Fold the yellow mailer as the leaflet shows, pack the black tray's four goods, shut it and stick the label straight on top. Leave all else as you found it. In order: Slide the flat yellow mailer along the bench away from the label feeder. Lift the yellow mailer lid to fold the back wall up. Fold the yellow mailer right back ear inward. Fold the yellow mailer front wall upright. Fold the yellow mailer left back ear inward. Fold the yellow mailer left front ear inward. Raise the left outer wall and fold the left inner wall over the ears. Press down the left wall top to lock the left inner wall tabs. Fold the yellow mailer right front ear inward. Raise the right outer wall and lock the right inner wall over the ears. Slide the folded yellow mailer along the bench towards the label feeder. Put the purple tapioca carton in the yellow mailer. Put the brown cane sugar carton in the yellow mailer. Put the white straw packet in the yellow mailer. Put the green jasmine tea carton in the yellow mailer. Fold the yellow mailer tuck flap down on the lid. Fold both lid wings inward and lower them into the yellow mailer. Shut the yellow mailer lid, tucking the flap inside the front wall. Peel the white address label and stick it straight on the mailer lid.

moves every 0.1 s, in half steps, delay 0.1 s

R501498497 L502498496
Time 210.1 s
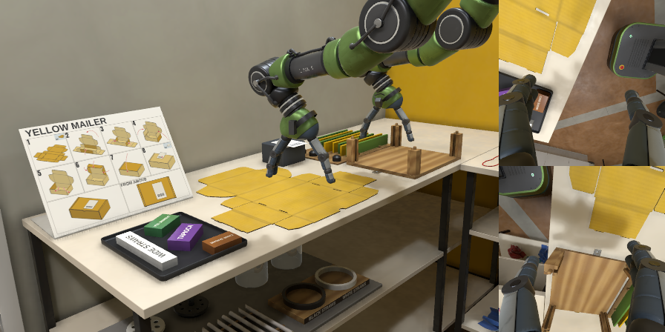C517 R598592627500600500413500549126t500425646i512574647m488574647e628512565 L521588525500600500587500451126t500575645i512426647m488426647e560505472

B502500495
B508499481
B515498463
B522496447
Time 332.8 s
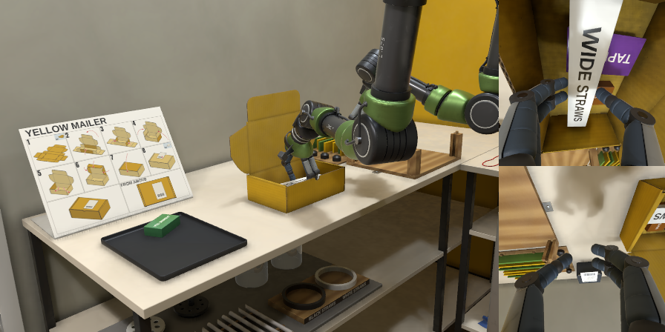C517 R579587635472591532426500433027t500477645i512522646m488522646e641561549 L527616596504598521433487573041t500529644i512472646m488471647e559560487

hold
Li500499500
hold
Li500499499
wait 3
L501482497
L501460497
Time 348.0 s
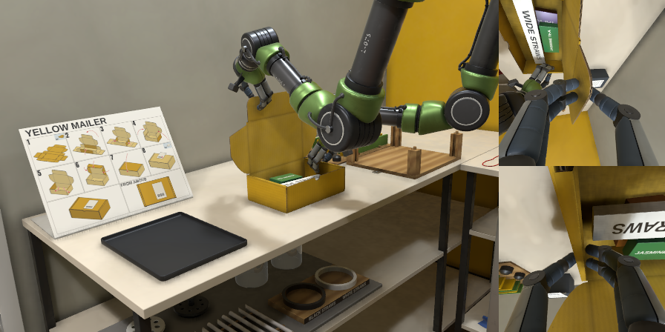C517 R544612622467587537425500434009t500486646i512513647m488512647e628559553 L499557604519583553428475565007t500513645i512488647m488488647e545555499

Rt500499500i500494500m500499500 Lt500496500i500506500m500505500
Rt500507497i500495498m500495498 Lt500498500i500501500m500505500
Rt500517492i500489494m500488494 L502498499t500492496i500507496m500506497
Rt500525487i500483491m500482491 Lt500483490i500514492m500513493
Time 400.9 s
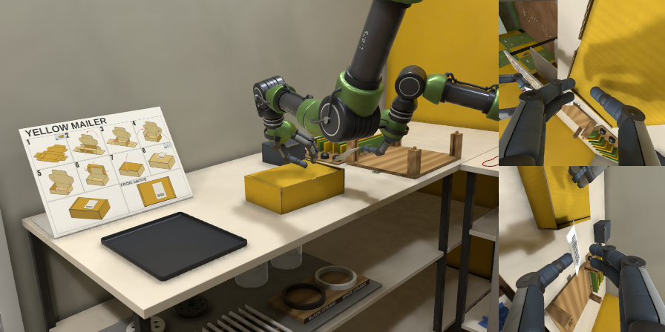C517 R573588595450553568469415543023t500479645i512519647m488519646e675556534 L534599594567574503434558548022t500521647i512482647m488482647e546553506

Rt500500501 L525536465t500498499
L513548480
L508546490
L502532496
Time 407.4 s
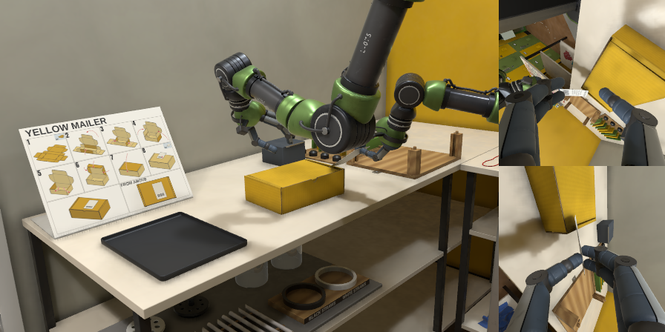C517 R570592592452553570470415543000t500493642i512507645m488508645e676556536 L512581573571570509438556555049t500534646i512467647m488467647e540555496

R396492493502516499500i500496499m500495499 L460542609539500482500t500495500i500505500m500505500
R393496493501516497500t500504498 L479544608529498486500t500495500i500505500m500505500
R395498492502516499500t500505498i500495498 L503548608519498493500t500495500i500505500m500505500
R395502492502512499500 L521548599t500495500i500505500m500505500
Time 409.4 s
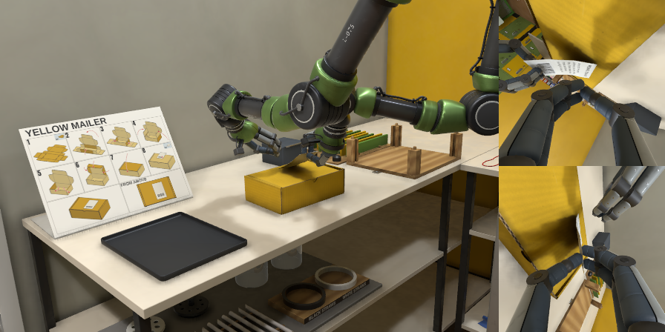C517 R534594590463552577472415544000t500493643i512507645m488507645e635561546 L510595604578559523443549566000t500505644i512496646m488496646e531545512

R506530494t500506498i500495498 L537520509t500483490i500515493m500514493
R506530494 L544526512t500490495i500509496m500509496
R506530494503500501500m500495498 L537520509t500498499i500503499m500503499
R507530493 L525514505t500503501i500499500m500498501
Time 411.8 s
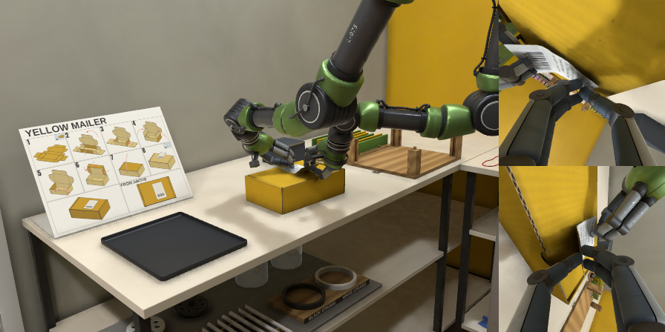C517 R535603589461550578470414540000t500494643i512507646m488507646e637561546 L520605608578558523443549566000t500504644i512492646m488496646e535546513

hold
R499494503497500499500t500504499i500497499m500497499
R498490504496500498500t500501500i500499500m500499500
R495486508493500497500t500498500i500502500m500502500
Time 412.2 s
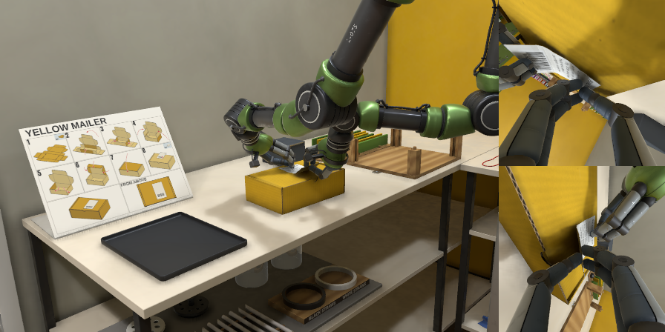C517 R535602589462550577470414541000t500493644i512507646m488507646e637561546 L521605608578558523443549566000t500504644i512492646m488496646e535546513

R495486508492500495500t500500499i500500499m500500499
R495486508492500495500t500499500i500501500m500501500
R495486508494500494500
R495486508494500494500t500489501i500510501m500510501
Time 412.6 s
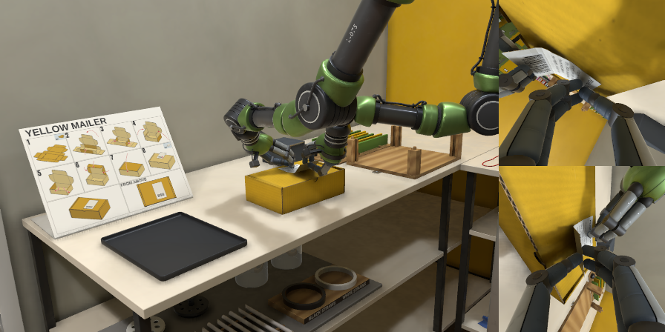C517 R534600590463554575468416544000t500492643i512508646m488508646e635561546 L520605608578558523443549566000t500504644i512492646m488496646e535546514

R495486508494500494500t500491501i500506500m500505500
R495486508492500495500t500481501i500513500m500512500
R495486508492500495500t500489501i500505500m500504500
R494488509492500495500t500482500i500511500m500511500
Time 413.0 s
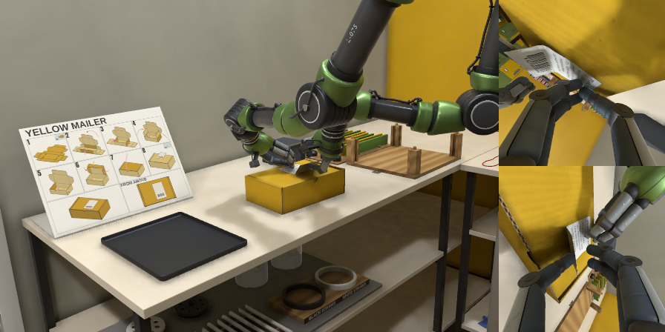C517 R534598591464557574465419547021t500479645i512517646m488517646e633560547 L520605608578558523444549566000t500504644i512492646m488496646e535546513

R494488509494500494500t500488500i500506500m500506500
R495490510494500494500t500481499i500513500m500514500
R495490510494500494500t500488499i500507500m500508500
R493490512492500495500t500482499i500513500m500514500
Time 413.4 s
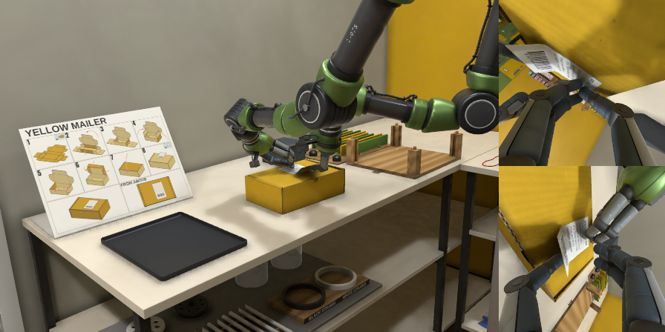C517 R533597592466561571463421549049t500462644i512528647m488528646e630560547 L521605608578558523443549566000t500504644i512493646m488496646e535546513

R493490512491500494500t500489499i500508500m500508500
R493490512t500484499i500515500m500514500
R495490510494500494500t500492500i500508500m500508500
R495490510494500494500t500486499i500514500m500514500
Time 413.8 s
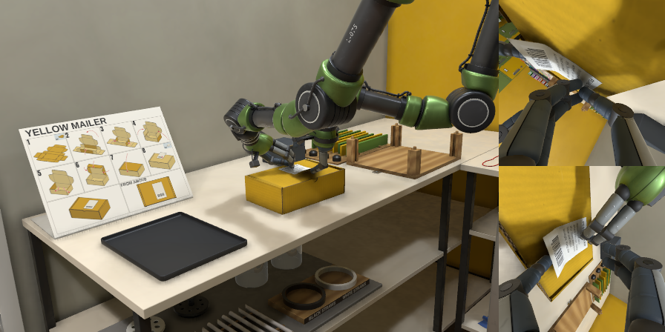C517 R532595594468565569461425553078t500445643i512540647m488540646e627559549 L520605608578558523443549566000t500504644i512492646m488496646e535546513

R495490510494500494500t500494500i500507500m500507500
R493492512492500495500t500488499i500514500m500513500
R495492510492500495500t500495501i500507500m500507500
R495492508495500496500t500489500i500513500m500513500
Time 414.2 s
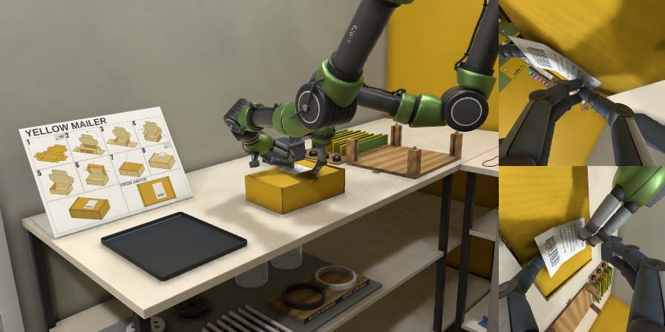C517 R530594595470568566459428555102t500433643i512553647m488553647e623559550 L520605608578558523444549566000t500504644i512492646m488496646e535546513

Rt500494501
R499498503
Rt500501501
Rt500503501
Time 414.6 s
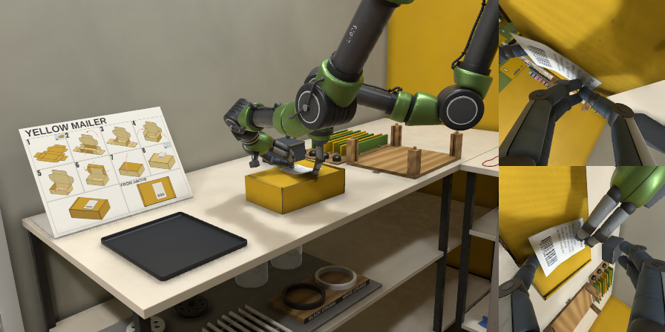C517 R530593596471570565458429557119t500426644i512563647m488563647e621558550 L520605608578558523444549566000t500504644i512492646m488496646e535546513

Rt500505501
Rt500506502
Rt500507502
Rt500507502
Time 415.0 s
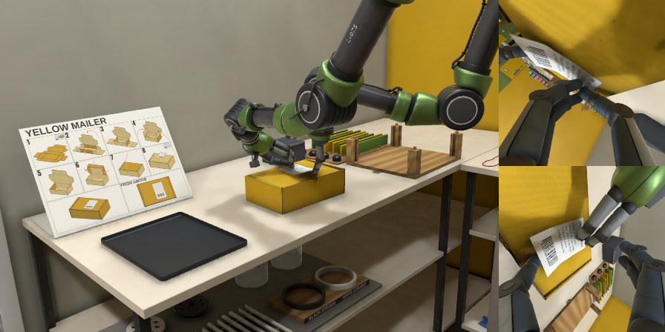C517 R530593596471570565457430557117t500429645i512563647m488563647e621558550 L521605608578558523443549566000t500504644i512492646m488496646e535546513

Rt500508501
Rt500508501
Rt500507501
R499500503
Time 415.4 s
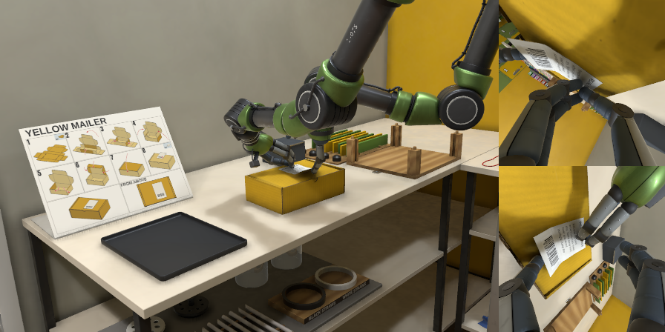C517 R530593595471570565457430557112t500434645i512563647m488563647e621558551 L521605608578558523443549566000t500504644i512493646m488496646e535546513

R502500499t500504501
R505500497
R507500493
R510500489t500501500
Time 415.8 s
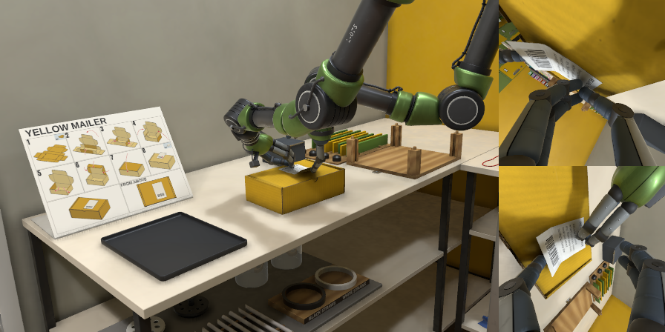C517 R530593595471570565457430557107t500438646i512563647m488563647e621558550 L521605608578558523444549566000t500504644i512492646m488496646e535546513

R511498488t500499500
R512498485t500497500
R511496488t500496499
Rt500495499
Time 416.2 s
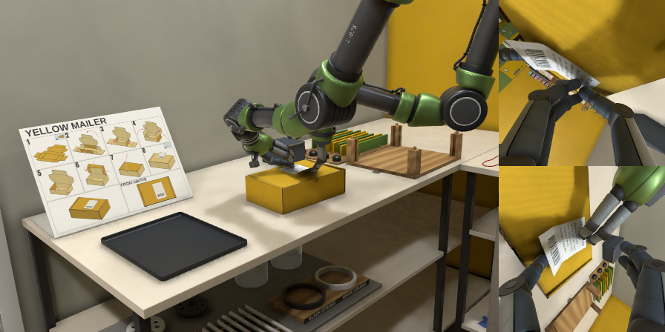C517 R531593594470569566458429556106t500439647i512563647m488563647e623558550 L520605608578558523444549566000t500504644i512490647m488496646e535546513

hold
Rt500495499 Lt500497499i500511497m500503499
Rt500499499
hold
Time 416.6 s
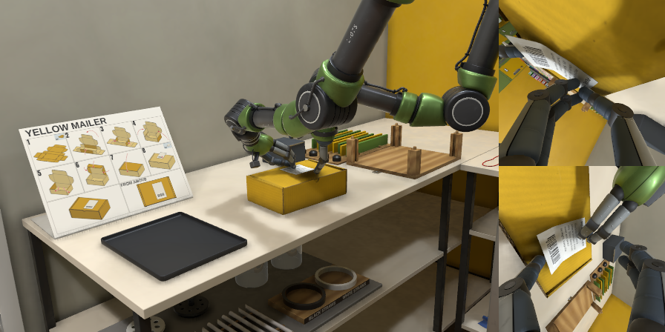C517 R532593593470570565458429556111t500435646i512563647m488563647e624559549 L521605608578558523444550566000t500503644i512489648m488496646e535546513

Rt500501500
hold
hold
R501502502
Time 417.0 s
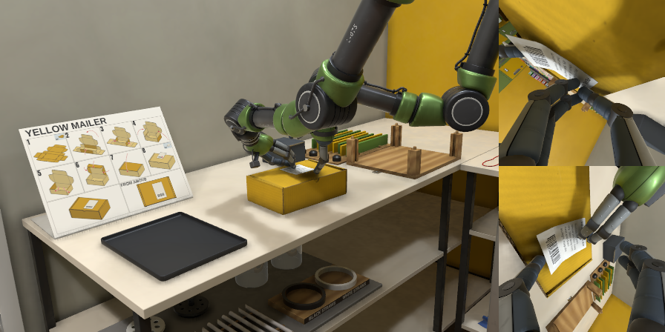C517 R532593593471570565457429556110t500435645i512563647m488563647e624559549 L521605608578558523444550566000t500503644i512489648m488496646e535546513

hold
Lt500500501i500509497m500501499
hold
hold
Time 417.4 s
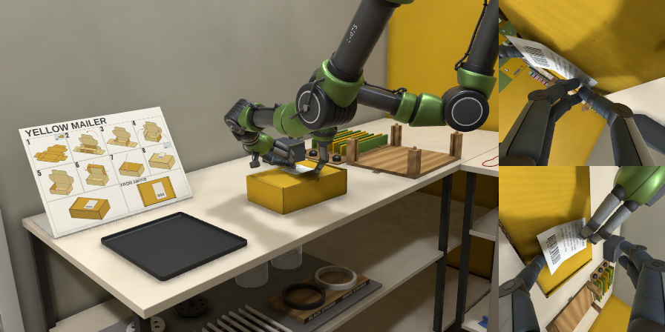C517 R532593593471570565457429556110t500436645i512563647m488563647e624559550 L521605608578558523444550566000t500503644i512489648m488496646e535546513

hold
R519484478509500506500 Lt500498499i500511497m500503499
R539470461518500512500t500502500i500498500m500498500
R564460459524500518500t500504501m500497501
R581458474525500520500t500503500m500497500 L507510496t500498499
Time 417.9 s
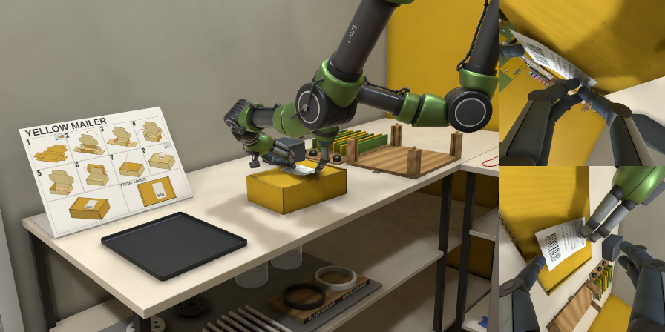C517 R534592591469567567459427554110t500436645i512563647m488563647e627559548 L521605608578558523444550566000t500503644i512488648m488496646e535546513

R587462501521500518500t500502500m500499500 L507500496
R585468521516500514500t500505501i500497501m500496501 L508486495
R582472535513500509500t500504500i500496500m500496500 L512470490
R580474539512500507500 L519458481
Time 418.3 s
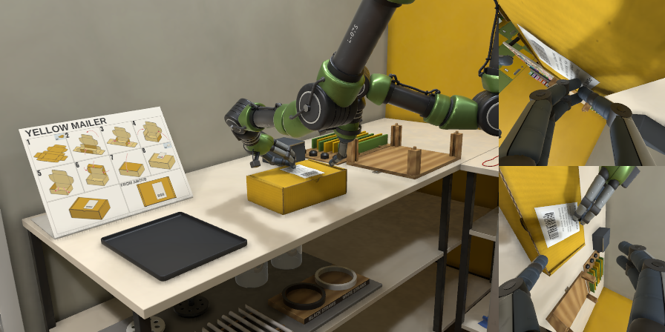C517 R546585589463556574466417545103t500440646i512561647m488560647e643561545 L521605607578558522444550566000t500503644i512492648m488496646e535547513

R581474541512500507500t500503499i500497499 L529460464t500501500i500503499m500502500
R580474539512500507500t500503499i500497499m500497499 L539476453500502500500t500500501
R580474539510500508500t500504500i500496500m500496500 L536506456t500499500
R576476537510500508500t500504500i500495500m500496500 L525532469t500499500m500501499
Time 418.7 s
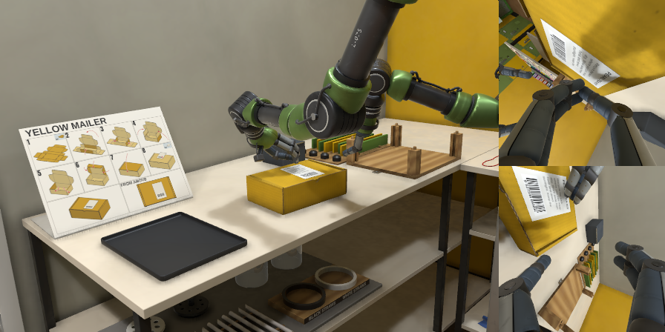C517 R558582596461550577469414541094t500445645i512556647m488555647e656561543 L525600603577559523443549566000t500504645i512495647m488496647e539551507

R556484528i500498500m500499500 L512546482i500502499m500501499
Rt500507500i500495500m500496500 L505544492
Rt500502500i500499500m500499500 L502530496
Rt500506500i500495500m500495500 Lt500498499i500504498m500503499
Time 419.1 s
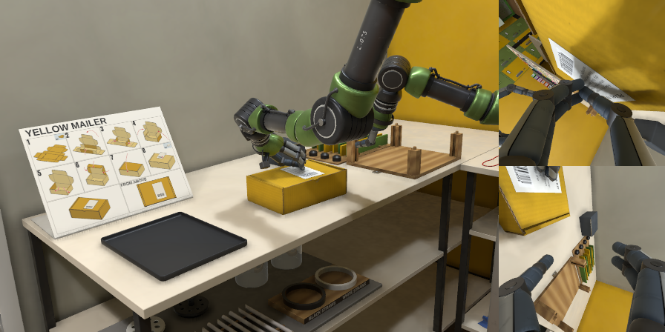C517 R567578601459546579472411537086t500449646i512552647m488552647e665559539 L528605600578559522444550566000t500504645i512495647m488496646e542552504

Rt500497500i500499500m500499500
Rt500504500i500496500m500497500 Li500507498
Rt500505500i500489500m500490500
Rt500505500m500489500
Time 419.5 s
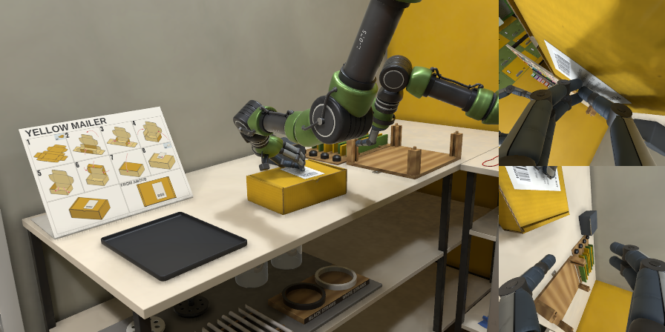C517 R568578601459545579472411537081t500451646i512549647m488549647e665559539 L527605600578558522444549567000t500503645i512492647m488496646e541552505

Rt500505500i500495500m500495500
Rt500505500i500497500m500496500
Rt500503500i500498500
Rt500506499i500494499m500494499
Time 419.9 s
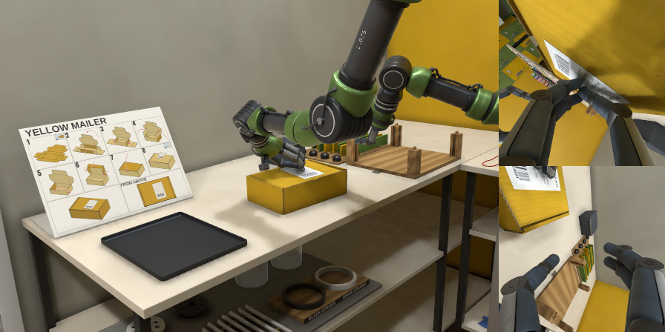C517 R568578601459545579472411537065t500458646i512540647m488540647e665559539 L527605600578558522444550567000t500503645i512492648m488496646e541552505

Rt500502500i500498500m500498500
Rt500501500i500501500 Lm500502499
Ri500502500m500502500
Ri500501500m500501500 L506510494
L506498494
L506482494t500499499
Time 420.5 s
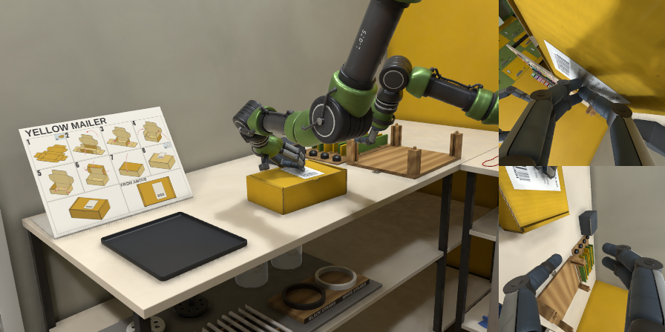C517 R568578601459545579472411537059t500461645i512538646m488538647e665559539 L527605600578558522444550567000t500503645i512492648m488496646e541552505

L510460486
R502498499 L516444480
L528450463t500499500i500503499m500501500
L539474449
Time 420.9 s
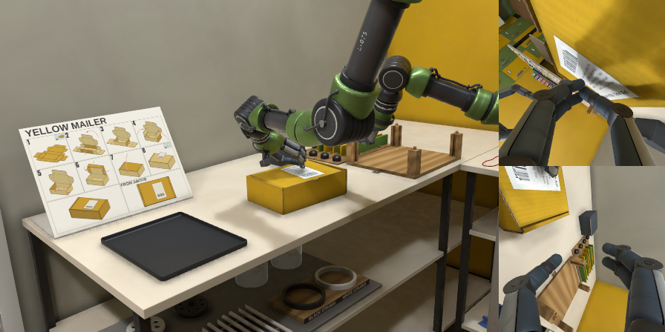C517 R567579601459546579472411537059t500461645i512538646m488538647e665559539 L528601599578559522444550566000t500504644i512496647m488496646e543553503

L535512454
L524542468t500499500i500502499
L512554485
L506552494
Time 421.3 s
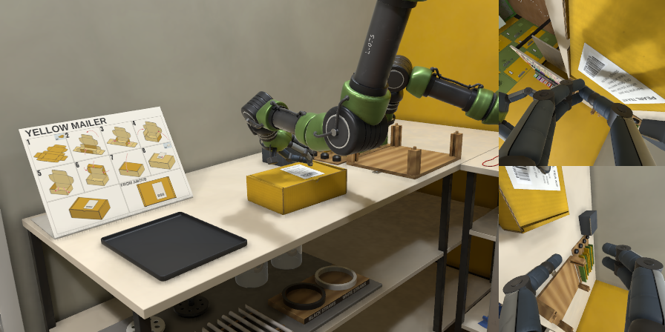C517 R568578601459545579472411537059t500461645i512538646m488538647e665559539 L533600592578559522444549566000t500504645i512496647m488496647e547556496

L502534496t500500499
Lt500499499i500502499
Lt500497499i500505498m500503499
L504510495i500506498
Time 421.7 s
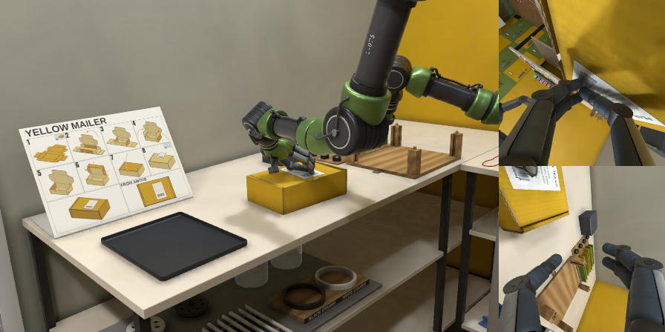C517 R568578601459545579472411537059t500461645i512538646m488538647e665559539 L533605592578558522444549567000t500504645i512493647m488496647e547556496

L504492495
L501468494t500499500i500505499m500502499
L494434487t500507501i500496500m500493500
L483404478t500518502i500485501m500482501
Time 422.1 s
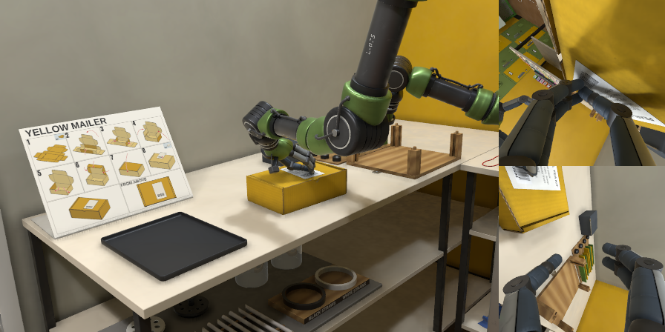C517 R568579601459546579472411537059t500461645i512538646m488538647e665559539 L534605592578559522444550566000t500504645i512495647m488496647e547557496

L461404454t500528501i500473500m500469500
L441418431t500529500i500477500m500475500
L423434414i500479499m500481499
L415442405
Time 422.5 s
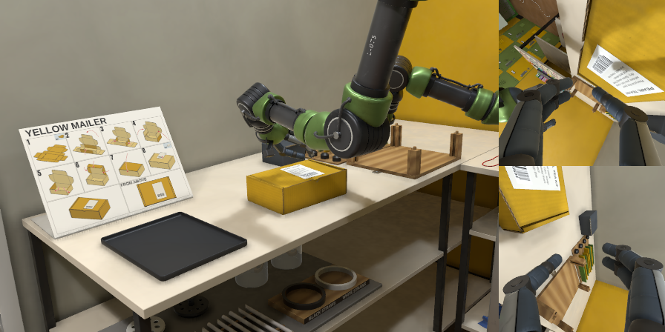C517 R568578601459545579472411537059t500461645i512538646m488538647e665559539 L529591587578559522444549566039t500529647i512474647m488472647e547557493

L412444404
L417448408
L440460432m500499500
L466476458
